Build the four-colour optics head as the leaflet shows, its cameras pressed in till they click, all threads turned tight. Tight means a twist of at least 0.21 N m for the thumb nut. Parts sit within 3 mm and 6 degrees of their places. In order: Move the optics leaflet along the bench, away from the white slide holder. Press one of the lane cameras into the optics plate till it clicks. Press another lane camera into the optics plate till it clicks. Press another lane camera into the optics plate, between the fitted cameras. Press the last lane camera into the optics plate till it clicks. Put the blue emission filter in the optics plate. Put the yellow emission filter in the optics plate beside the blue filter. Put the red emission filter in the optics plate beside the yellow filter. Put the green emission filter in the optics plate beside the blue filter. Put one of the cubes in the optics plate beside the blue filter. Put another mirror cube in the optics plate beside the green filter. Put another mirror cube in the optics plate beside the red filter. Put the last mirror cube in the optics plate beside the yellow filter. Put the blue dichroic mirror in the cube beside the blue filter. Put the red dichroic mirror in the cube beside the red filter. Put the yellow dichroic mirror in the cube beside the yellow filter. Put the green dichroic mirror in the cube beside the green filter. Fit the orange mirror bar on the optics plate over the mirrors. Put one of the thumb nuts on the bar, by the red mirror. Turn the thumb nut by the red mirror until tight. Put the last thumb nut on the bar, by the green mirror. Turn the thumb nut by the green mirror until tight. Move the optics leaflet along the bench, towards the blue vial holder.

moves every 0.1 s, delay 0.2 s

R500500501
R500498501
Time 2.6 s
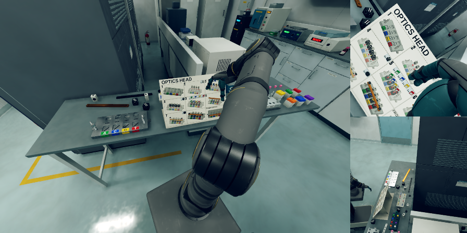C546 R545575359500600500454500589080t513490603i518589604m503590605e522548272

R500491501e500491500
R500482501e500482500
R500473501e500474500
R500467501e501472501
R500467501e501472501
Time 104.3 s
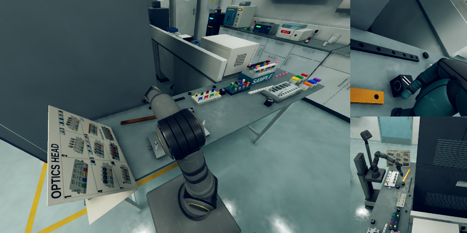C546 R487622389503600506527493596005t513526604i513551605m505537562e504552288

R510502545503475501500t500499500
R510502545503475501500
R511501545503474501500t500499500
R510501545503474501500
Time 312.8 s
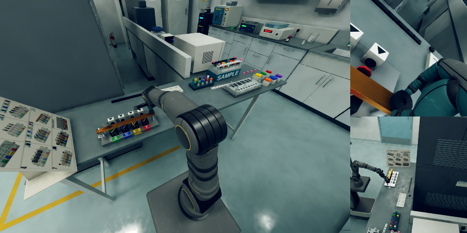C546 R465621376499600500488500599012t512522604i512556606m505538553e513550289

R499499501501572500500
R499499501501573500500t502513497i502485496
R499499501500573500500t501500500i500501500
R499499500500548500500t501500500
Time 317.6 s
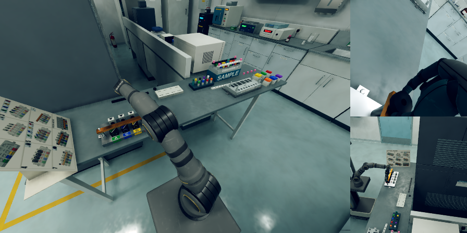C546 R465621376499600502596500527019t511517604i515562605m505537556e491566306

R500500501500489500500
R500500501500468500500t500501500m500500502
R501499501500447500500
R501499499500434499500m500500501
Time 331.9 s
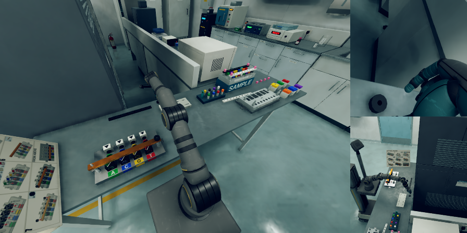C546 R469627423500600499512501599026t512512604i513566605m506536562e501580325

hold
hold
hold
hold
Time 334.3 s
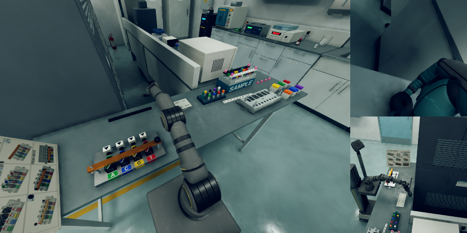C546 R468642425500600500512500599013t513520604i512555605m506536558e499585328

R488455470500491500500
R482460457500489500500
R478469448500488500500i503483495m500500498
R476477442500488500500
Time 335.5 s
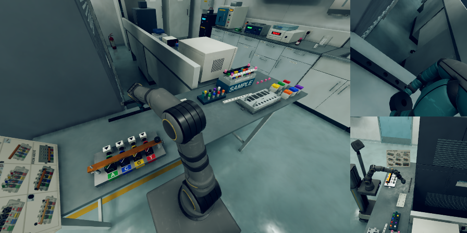C546 R447619374500600501474499597013t513520604i513555606m506537553e508553295

R474494438499488500500
R474493438499488500500
R474493438499488499500
R474493438499489499500
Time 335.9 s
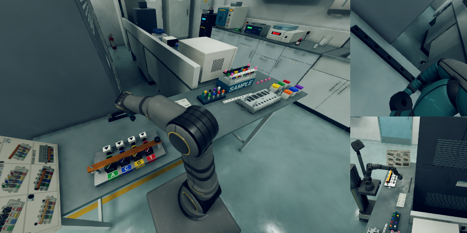C546 R438617353500600500461500592013t513520604i513555606m506537553e512550286

R474494438500489500500
R474494438500488500500
R474494438500488500500
R474493438499488500500
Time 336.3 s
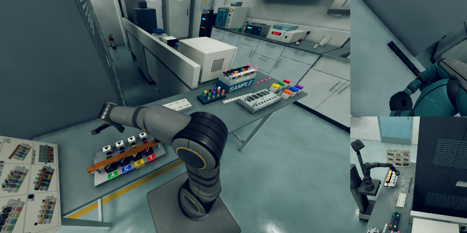C546 R431616335500600500451500587013t513520604i513555606m506537553e515549280

R474494438499488500500
R474495438499488500500
R475497440499488500500
R476499443499489500500
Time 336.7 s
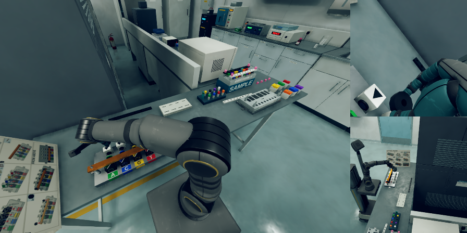C546 R422614314500600500439500579013t513520604i513555606m506537553e515549277

R481504453499491500500
R487510467500493500500
R493511482
R497508493
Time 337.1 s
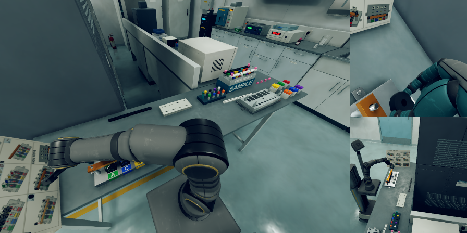C546 R415615296501600500430500572013t513520604i513555606m506537553e512549277

R499503498
hold
hold
hold
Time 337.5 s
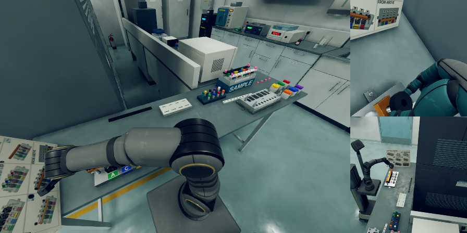C546 R415617295500600500430500571013t513520604i513555606m506537553e511549277

hold
hold
R501499502
R501499503
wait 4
R501500500500500501500
R501501499500500502500
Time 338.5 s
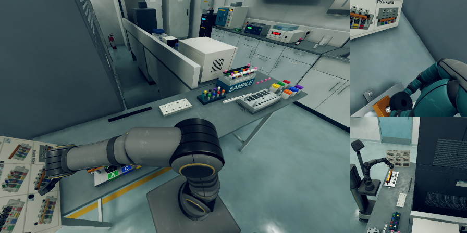C546 R415617295500600500430500571013t513520604i513555606m506537553e511549277

R501502500
R501503500
R501503501
R501504501
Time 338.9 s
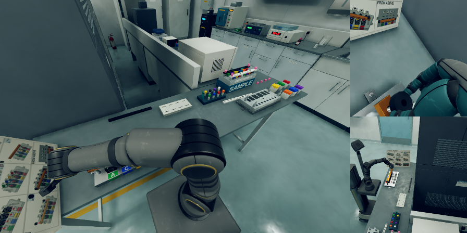C546 R415618295499600500430499571013t513520604i513555606m506537553e512549277

R500504501
R500504501t502516496i502484495m500500499
R500504501
R501504501
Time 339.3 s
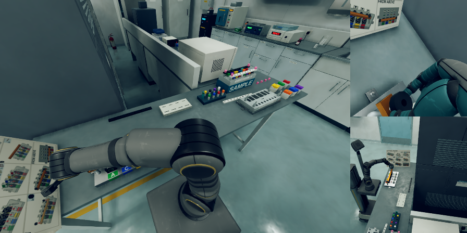C546 R415619295499600500430499571013t513520604i513555605m506537553e511549277

R501504501
R501504501
hold
hold
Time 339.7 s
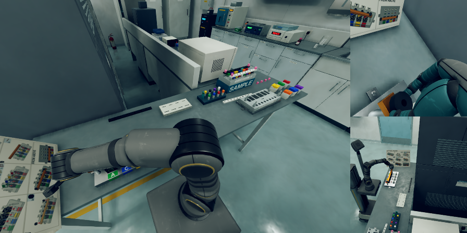C546 R415620295499600500430499571013t513520604i512555605m506537552e511549277

hold
R500501501500523500500
R500501501499546500500
R500501501499565501500
R500501501500571501500t501512497i502488496
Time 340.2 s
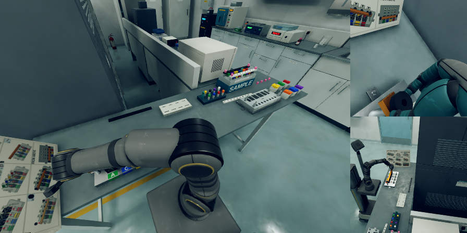C546 R415620295499600500438499578013t513520604i512555605m506537552e507550278

R500501501500573500500t501504499i501496499
R500501500500569500500t501500500i500501500
R500501500500550499500t502499500i500501500
Rt502498500i500502500
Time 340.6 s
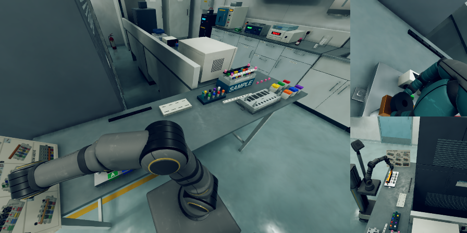C546 R415620295498600499512501599014t511519604i513556605m506537552e489558280

Rt502498500i500501500
R502499500500503500500t500495500i500506500m500500502
Ri500508499m500499505
hold
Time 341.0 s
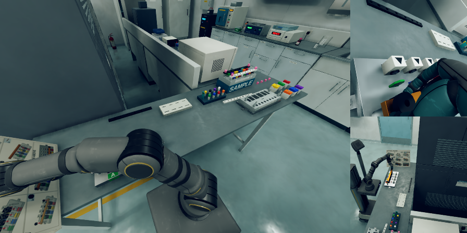C546 R415621295498600500544501590018t513517604i513559606m506537552e484562280

Ri500503500m499500505
Ri500499500m499500505
R501500501m499500505
R501500501500488500500m500500503
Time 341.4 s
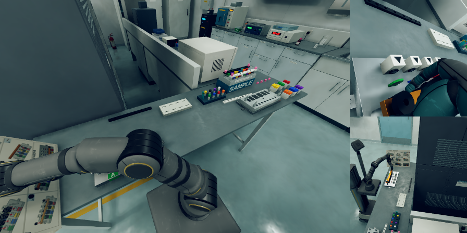C546 R415621295498600500545500589025t513514604i512566605m505537558e484562280

R501500501501466500500
R501499501501445500500
R502499500501433500500
R502499500501429500500
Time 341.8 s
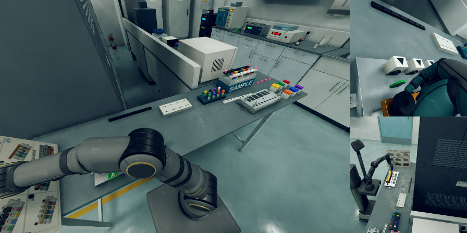C546 R415621295498600500516500599024t513514604i513565605m505537562e490557280

R502499500501428500500
R501499500501431500500
R501499501501438500500
R501499501501445501500
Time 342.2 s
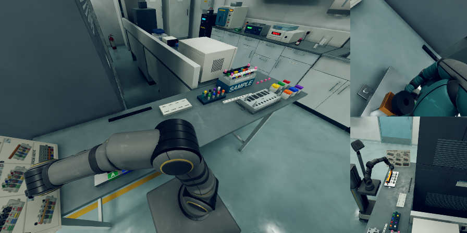C546 R415621294499600500448500585024t513514604i513564605m505537562e508550278

R500498502501450501500
R500498503500453501500
R499498503500454501500
R499498503500452501500
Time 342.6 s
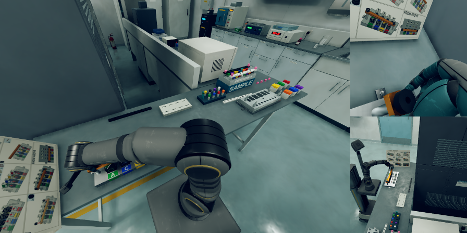C546 R416621294500600501407500537024t513514604i513564605m505537562e515549276

R498498502500447501500
R498498501500441501500t500503500i500497500
R498498501499435501500t500505500i500496500
R499498501499436501500i500496500
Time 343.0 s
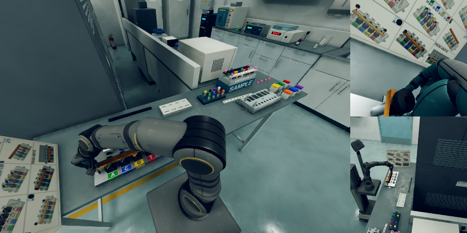C546 R416621295500600502402500482024t513514604i513564605m505537562e511549281

R500498501499453501500t500504500i500496500
R501499501499480500500t500504500i500496500
R501499500499516500500t500504500i500496500
R501500500498544500500t500504500i500496500
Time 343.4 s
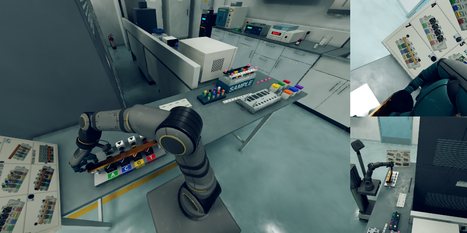C546 R415621294498600501433500425016t513519604i513559605m505537562e503554291

R501499500499560501500t500500499i501500500
R502500501499564500500t501511498i501491498m500500499
R501499501499560501500t503520494i503481494m500500497
R501499501499553501500t504526491i504474490
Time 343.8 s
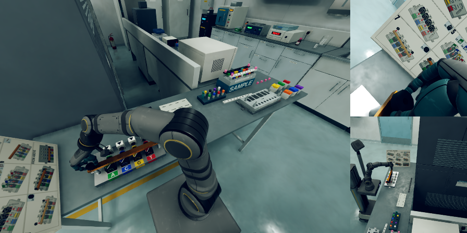C546 R415621294499600501407500463015t512520604i513559605m505537562e511550282

R500498501499548502500m500500497
R500498500499547501500t504524491i501474489m500500497
R499498498500548501500t507524491i494475489
R499498499500550501500t511523491m500500497
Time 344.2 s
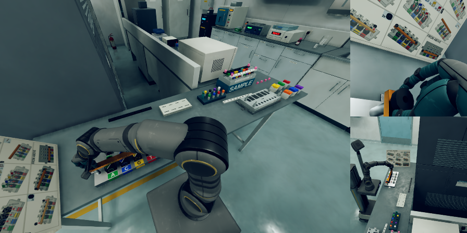C546 R416621295500600499405500530009t507524603i523555605m505537558e515549276

R500498502501556501500t511524491i501475490
R500498502501563502500
R499498502501569502500i504475491m500500498
R499498501501572501500t501522492i504477492
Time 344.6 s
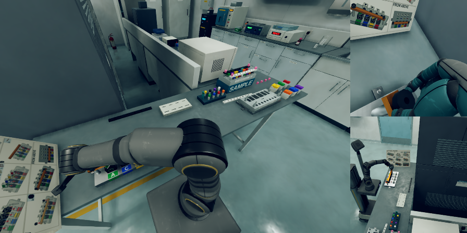C546 R416621294500600499439501579011t516523604i512557605m505537555e509550278

R499498501500573501500t500510497i502490497m500500499
R499498501500572500500t499500500i500501500m500500501
R500498501501540500500t501499500i500501500
R500498501502495500500t502499500i500502500
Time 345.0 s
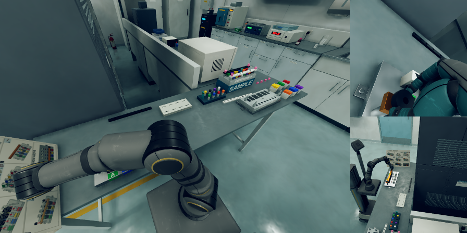C546 R415621294498600499506501600012t515522604i512557605m505537554e491557280

R501498501502456500500t502499500i500501500
R502498501501436500500t501497500i500503500
R502499501501430499500t499493500i500505500m500500503
R502500501501428499500t497494500m500500505
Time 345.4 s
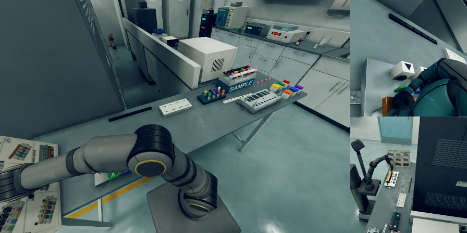C546 R415621295498600500502500600016t516520604i512560605m505537555e496554280

R501500500502433500500m500500505
R501499501501440501500m500500504
R501499501501446501500m500500503
R500498502501450501500
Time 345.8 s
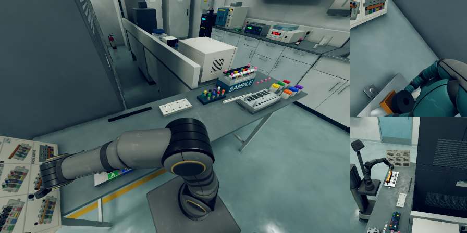C546 R415621294500600500424500565024t513514604i512564605m505536560e512549277

R500498503501453501500
R499498503500454501500
R499498503500451501500
R498498502500446501500
